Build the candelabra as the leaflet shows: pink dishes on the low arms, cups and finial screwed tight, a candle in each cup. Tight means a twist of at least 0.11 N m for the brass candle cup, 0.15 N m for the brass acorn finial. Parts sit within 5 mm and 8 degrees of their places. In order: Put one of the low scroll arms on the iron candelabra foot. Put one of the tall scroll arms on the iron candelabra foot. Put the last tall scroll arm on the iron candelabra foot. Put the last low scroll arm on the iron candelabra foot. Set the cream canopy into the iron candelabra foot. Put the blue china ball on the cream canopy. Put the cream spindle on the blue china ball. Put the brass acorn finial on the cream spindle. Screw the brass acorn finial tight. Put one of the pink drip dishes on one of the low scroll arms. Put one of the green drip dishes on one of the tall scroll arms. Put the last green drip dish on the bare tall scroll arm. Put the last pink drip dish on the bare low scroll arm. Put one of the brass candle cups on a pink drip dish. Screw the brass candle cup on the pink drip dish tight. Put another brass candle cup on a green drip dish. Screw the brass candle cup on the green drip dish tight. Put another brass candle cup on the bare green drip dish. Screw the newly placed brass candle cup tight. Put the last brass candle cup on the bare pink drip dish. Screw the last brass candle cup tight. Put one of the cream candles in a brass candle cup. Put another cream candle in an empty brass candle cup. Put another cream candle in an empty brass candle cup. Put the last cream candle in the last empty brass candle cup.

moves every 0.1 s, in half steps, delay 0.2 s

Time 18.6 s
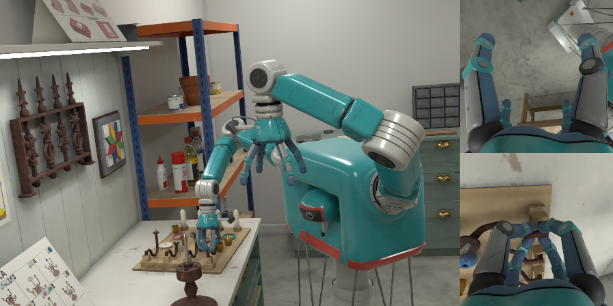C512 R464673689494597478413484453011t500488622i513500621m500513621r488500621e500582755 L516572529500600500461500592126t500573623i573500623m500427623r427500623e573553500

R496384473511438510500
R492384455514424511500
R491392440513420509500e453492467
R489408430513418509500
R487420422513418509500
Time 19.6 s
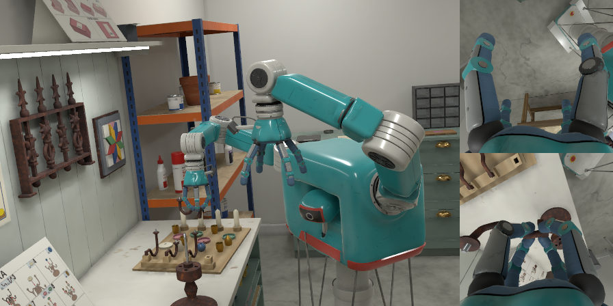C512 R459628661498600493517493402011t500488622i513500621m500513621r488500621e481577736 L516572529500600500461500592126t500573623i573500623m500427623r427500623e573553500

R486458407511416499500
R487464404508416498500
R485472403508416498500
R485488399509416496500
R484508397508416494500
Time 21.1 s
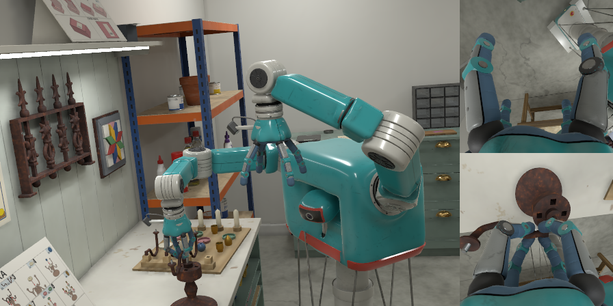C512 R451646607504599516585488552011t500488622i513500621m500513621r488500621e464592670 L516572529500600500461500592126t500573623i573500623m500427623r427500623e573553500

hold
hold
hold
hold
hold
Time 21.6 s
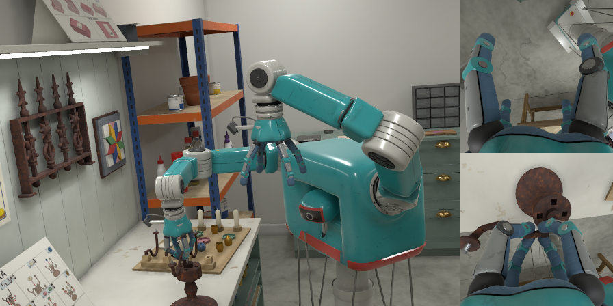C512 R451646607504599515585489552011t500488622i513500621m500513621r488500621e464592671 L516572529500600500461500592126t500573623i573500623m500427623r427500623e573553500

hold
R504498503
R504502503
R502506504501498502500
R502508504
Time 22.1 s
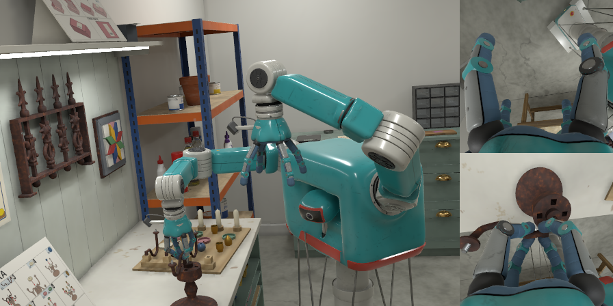C512 R451646607504599515585489552011t500488622i513500621m500513621r488500621e464593671 L516572529500600500461500592126t500573623i573500623m500427623r427500623e573553500

R503508501
R501508502500500500500
R501506502
R503506501
R503504501500498500500
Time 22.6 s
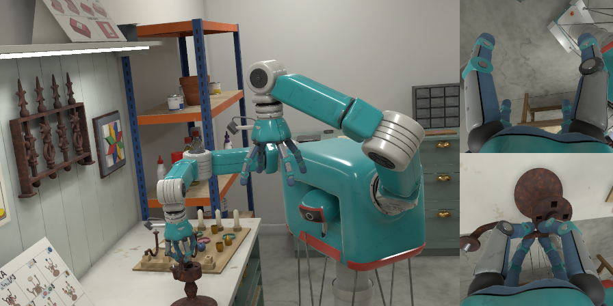C512 R451649608503599516584489553011t500488622i513500621m500513621r488500621e463594671 L516572529500600500461500592126t500573623i573500623m500427623r427500623e573553500

R503504501
R503506501
R503508501
R501508502
R501506502
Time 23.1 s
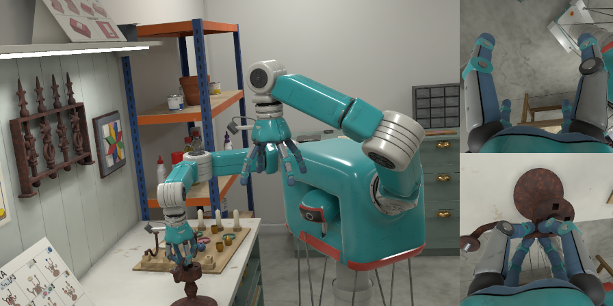C512 R451652608503599516584488554011t500488622i513500621m500513621r488500621e463595671 L516572529500600500461500592126t500573623i573500623m500427623r427500623e573553500

R503508501
R503508501
R501508502
R501508502
R503508501
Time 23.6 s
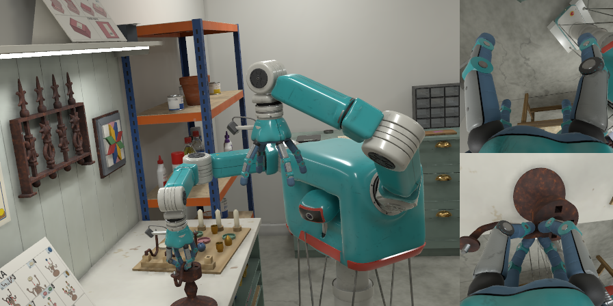C512 R451655608503599516584488553011t500488622i513500621m500513621r488500621e463597671 L516572529500600500461500592126t500573623i573500623m500427623r427500623e573553500

R503508501
R501506502
R501504502
R503502501t500509495i486500493m501486493r513500493
Rt500503499i495500498m500495498r505500498
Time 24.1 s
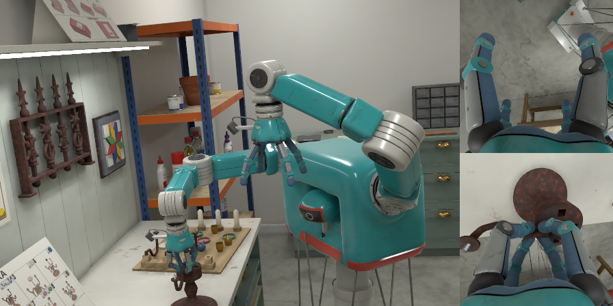C512 R451658608503599516584488553011t500488622i513500621m500513621r488500621e463599671 L516572529500600500461500592126t500573623i573500623m500427623r427500623e573553500

R501500502t500499500i501500500m500501500r499500500
Rt500498500i502500500m500502500r498500500
Rt500497499i503500500m500503500r497500499
Ri503500500m500503500
hold
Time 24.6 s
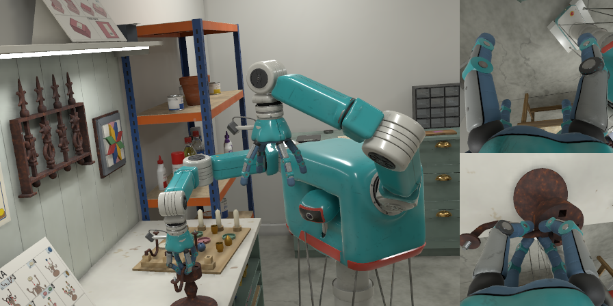C512 R451658608503599516584489554015t500486622i514500622m500514621r485500622e464599671 L516572529500600500461500592126t500573623i573500623m500427623r427500623e573553500

Ri503500500m500503501r499500500
R503494501t500495501i507500501m500507501r495500501
R503472501t500493501i510500502m500511502r493500501
R501442502t500493501
R503410505496502502500i504500501m500505501r495500501e499450512 Le500498500
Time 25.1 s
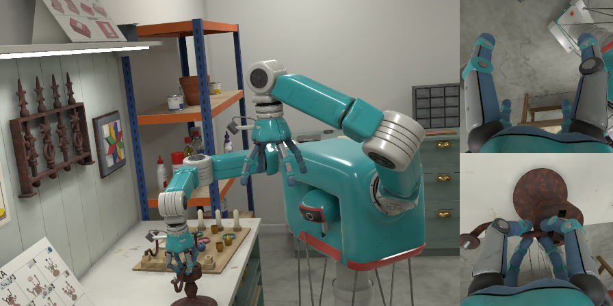C512 R451657608503599516584488553024t500482622i519500622m500519622r482500622e463598671 L516572529500600500461500592126t500573623i573500623m500427623r427500623e573553500

R505388511495502503500m500501501e500436524
R509378524492502502500
R515384541490502503500m500499500
R526418574488502503500t500499501
R535462601488502503500
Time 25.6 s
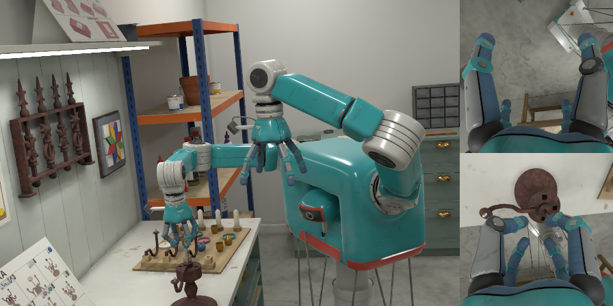C512 R452634610502599512585492553036t500476623i525500623m500526623r476500623e463586676 L516572529500600500461500592126t500573623i573500623m500427623r427500623e573552500

R534510612490502503500
R531544611490502503500e519518637
R526562610487502502500
R517566609487502502500
R503566609488502503500
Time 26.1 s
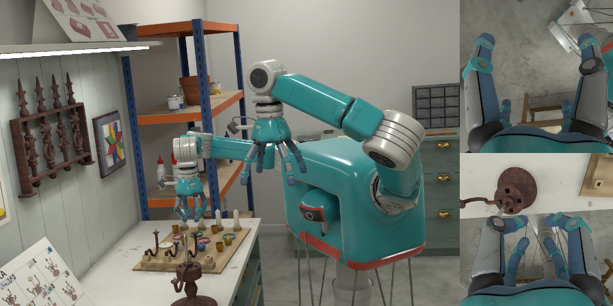C512 R460630638499600500586501551036t500475624i525500623m500525623r476500623e467585715 L516572529500600500461500592126t500573623i573500623m500427623r427500623e573553500

R492566608488502503500
R479564605489502501500
R469562606489502501500
R459562604488502503500
R455562601490502503500
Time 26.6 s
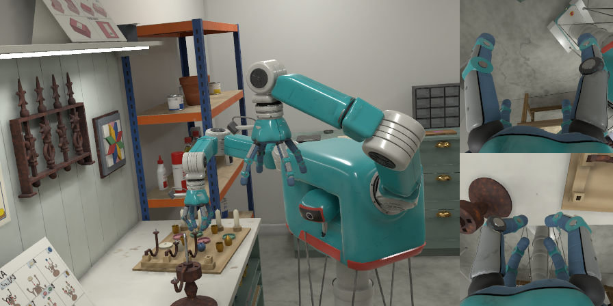C512 R457648667497599488587509549036t500475624i525500623m500525623r476500623e486588744 L516572529500600500461500592126t500573623i573500623m500427623r427500623e573553500

R455560595492502502500
R459558586493502503500
R472552558495502503500
R489544528496500502500
R497524508
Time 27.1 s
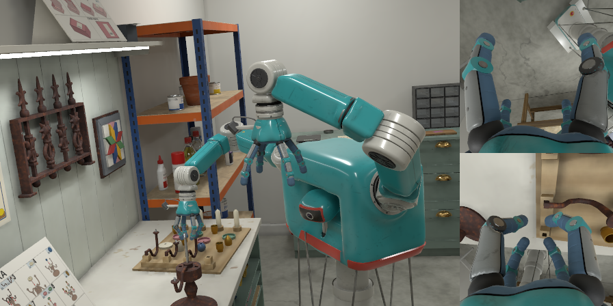C512 R447664691495598480588514546036t500475624i525500623m500525623r476500623e496587753 L516572529500600500461500592126t500573623i573500623m500427623r427500623e573553500

R501506502
hold
hold
hold
hold
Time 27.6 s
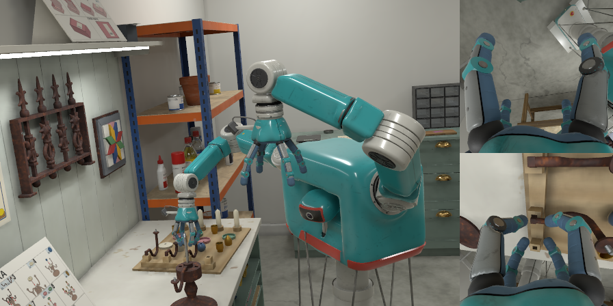C512 R445671695494597478587516546036t500475624i525500623m500525623r476500623e496588753 L516572529500600500461500592126t500573623i573500623m500427623r427500623e573553500

hold
R499498498
hold
hold
hold
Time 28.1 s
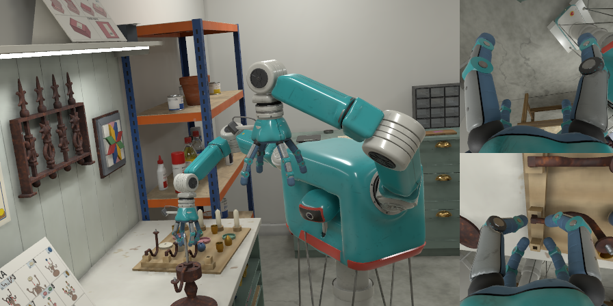C512 R445671694494597479587516546036t500475624i525500623m500525623r476500623e496589753 L516572529500600500461500592126t500573623i573500623m500427623r427500623e573553500

R502514504
R502530504t500505499i497500500m500496500r503500500e490508494
R501536502502500499500t500512499i489500500m500488500r511500500
R500532500i489500500
R503520501t500502499i496500499m500496499r503500499
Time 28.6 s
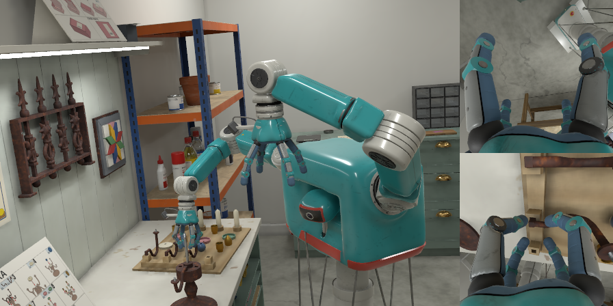C512 R445675695494598479587515546032t500477623i524500623m500523623r477500623e494590752 L516572529500600500461500592126t500573623i573500623m500427623r427500623e573553500

Rt500507497i489500495m500489495r511500495
Rt500512493i483500490m500483490r517500490
R501496502t500513494i483500491m500482490r518500491
hold
hold
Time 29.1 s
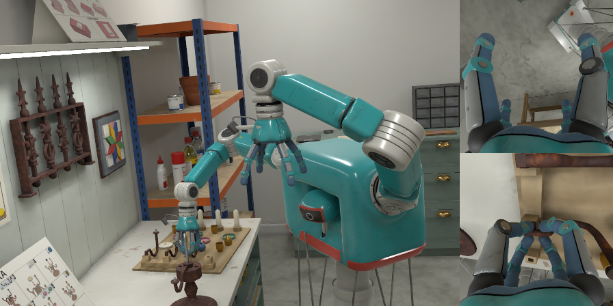C512 R445679695494598479587515546013t500487622i514500621m500513622r486500621e493592752 L516572529500600500461500592126t500573623i573500623m500427623r427500623e573553500

R501478502t500511494i484500491m500484490r516500491
R501456502t500512494m500483490
R502436499t500513493i483500490m500482489r518500489
R502424495
R507406481t500512493
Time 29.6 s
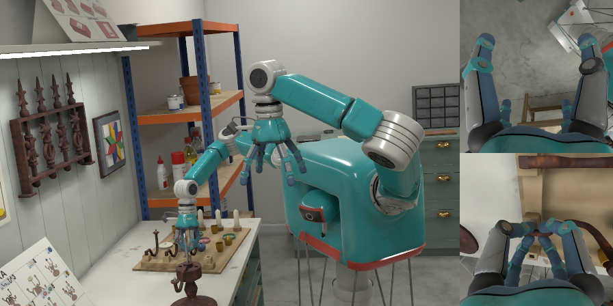C512 R445673695494598479587515546012t500487622i513500621m500513621r487500621e495588753 L516572529500600500461500592126t500573623i573500623m500427623r427500623e573553500

R510392464500502500500
R514396442501518497500
R520410422504538494500
R522430403505556493500
R523446391505570493500e423514437
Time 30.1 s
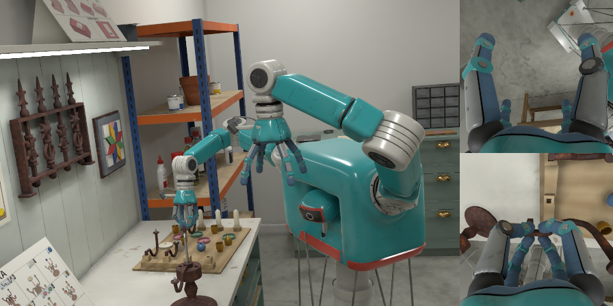C512 R447648685493598480592514538011t500488621i513500621m500513621r487500621e494583751 L516572529500600500461500592126t500573623i573500623m500427623r427500623e573553500

R524456389505578493500e418508422
R525460390505580496500
R526462392503580496500
R524462393504580498500
R524464389502580499500
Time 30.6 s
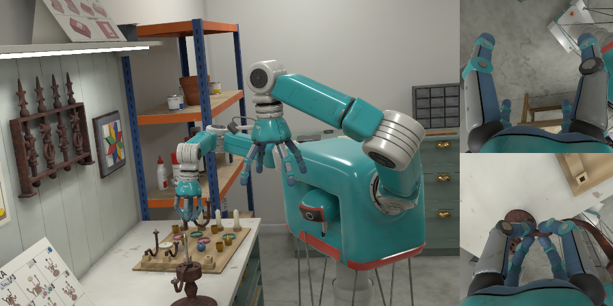C512 R453635656489599492596509473011t500488621i513500621m500513621r487500621e473585729 L516572529500600500461500592126t500573623i573500623m500427623r427500623e573553500

R526468383501576502500e458480365
R529488384501564502500e471484365
R528514391501548502500
R518552418499526503500
R512580450
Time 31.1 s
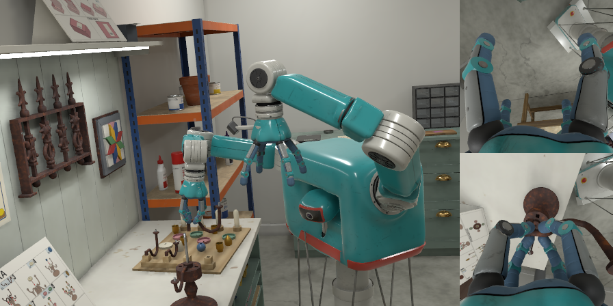C512 R460629625486599503559511420011t500488621i513500621m500513621r487500621e463582693 L516572529500600500461500592126t500573623i573500623m500427623r427500623e573553500

R508576479
R504554494
R503526501
hold
hold
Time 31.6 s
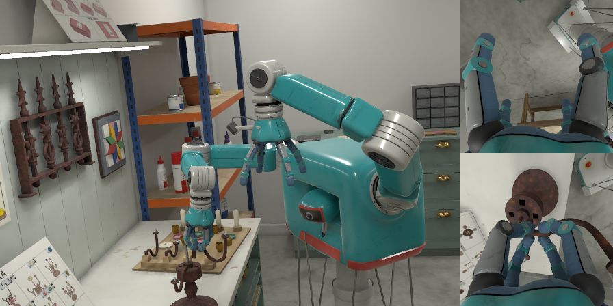C512 R462646615485599504553511416011t500488621i513500621m500513621r487500621e462591686 L516572529500600500461500592126t500573623i573500623m500427623r427500623e573553500

R503496501
hold
hold
hold
hold
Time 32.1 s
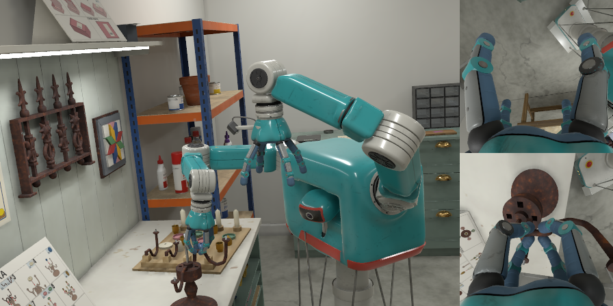C512 R462647615485599503554511416011t500488621i512500621m500512621r487500621e462592686 L516572529500600500461500592126t500573623i573500623m500427623r427500623e573553500

R503496501500502500500
Ri485501491m500484490r518501489
hold
hold
R500496500497500490500
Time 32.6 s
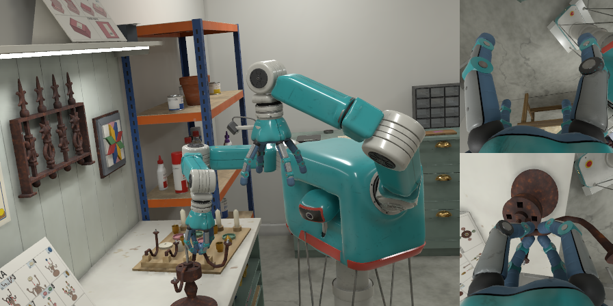C512 R462647615485599504553511416010t500488621i512500621m500512621r487500621e462592686 L516572529500600500461500592126t500573623i573500623m500427623r427500623e573553500

R499496498493498481500
R497498499491500477500
R500498500491500477500
R502498499494500483500
R500500500497500488500
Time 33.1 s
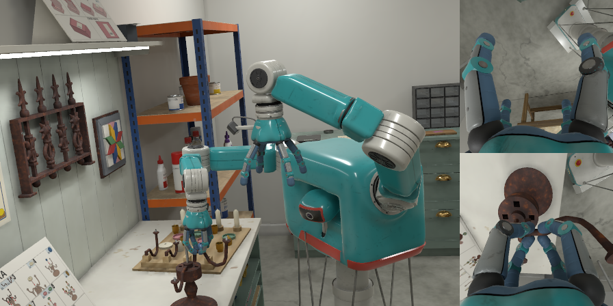C512 R462647615498600499554500416010t500488621i512500621m500512621r487500621e462594689 L516572529500600500461500592126t500573623i573500623m500427623r427500623e573553500

hold
Rt500513492m500485491
R503496501
hold
hold
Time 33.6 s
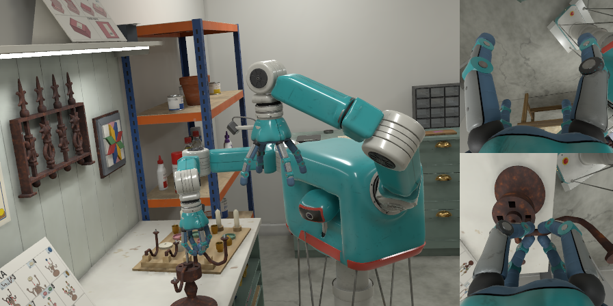C512 R462648615505600497554494416010t500488621i512500621m500512621r487500621e461596690 L516572529500600500461500592126t500573623i573500623m500427623r427500623e573553500

R503502501
R503506501
R503508501
R503506501
R503504501
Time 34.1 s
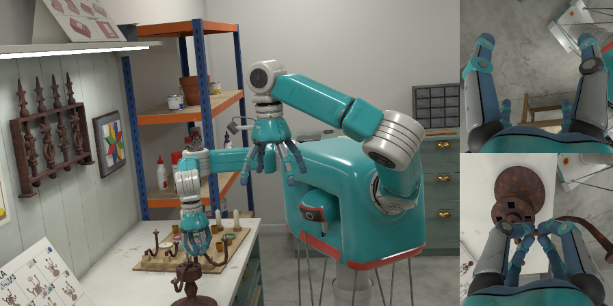C512 R462649615505600497554495416010t500488621i512500621m500512621r487500621e461596690 L516572529500600500461500592126t500573623i573500623m500427623r427500623e573553500

R502504499
R500506500
R501508502
R503508501
R503508501
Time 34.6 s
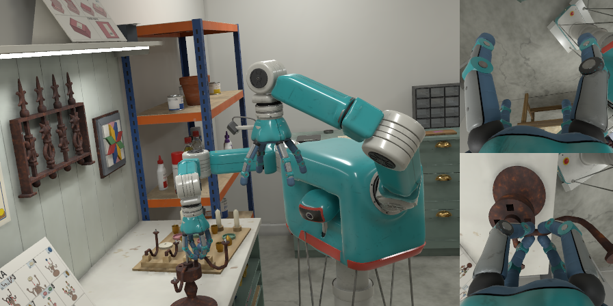C512 R462652615505600497554494416010t500488621i512500621m500512621r487500621e461598690 L516572529500600500461500592126t500573623i573500623m500427623r427500623e573553500

R503510501
R504512503
R502496504
R502494504
hold
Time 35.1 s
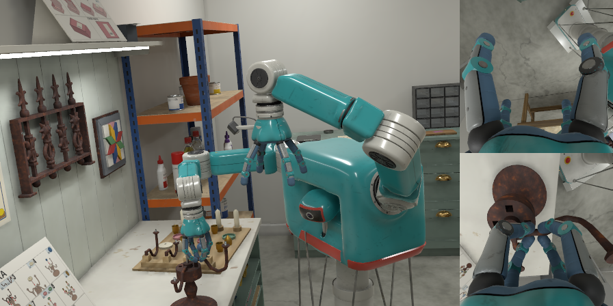C512 R462653614504600497554495416010t500488621i512500621m500512621r487500621e461598689 L516572529500600500461500592126t500573623i573500623m500427623r427500623e573553500

Ri486500492m499485492
hold
hold
hold
R501498502m499485491
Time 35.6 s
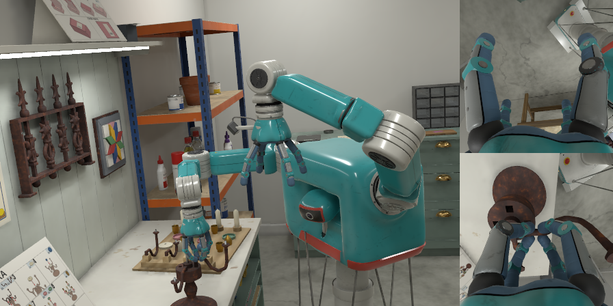C512 R462652614505600497554495416010t500488621i512500621m500512621r487500621e461598689 L516572529500600500461500592126t500573623i573500623m500427623r427500623e573553500

R501500502m499485491r519500488
R501504502m499485491
R502508504m499485491
R502512504m499485491
R502516504m499485491
R502496504499500498500m499485491
